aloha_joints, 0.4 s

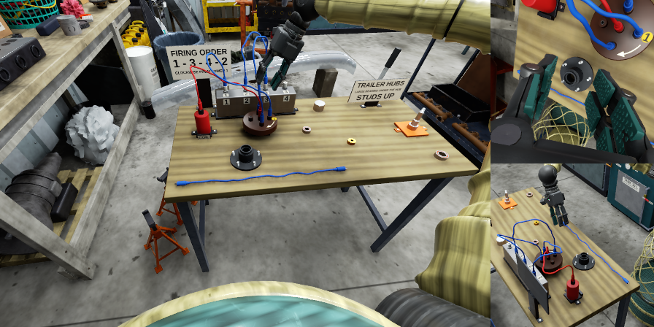R joints 126 53 56 92 -49 -71 37, 795 -304 270, 6 43 -90, -16 -89 -43, 46. Torso joints 569. Base. Camera 127 -24 618, 66 -20 -72, -29 -96 0
[2.201, 0.933, 0.983, 1.598, -0.854, -1.233, 0.648, 0.41, 0.569, 0.000, 0.000, 0.000]

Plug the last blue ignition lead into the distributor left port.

[2.232, 0.944, 0.958, 1.737, -0.781, -1.148, 1.001, 0.44, 0.570, 0.000, 0.000, 0.000]
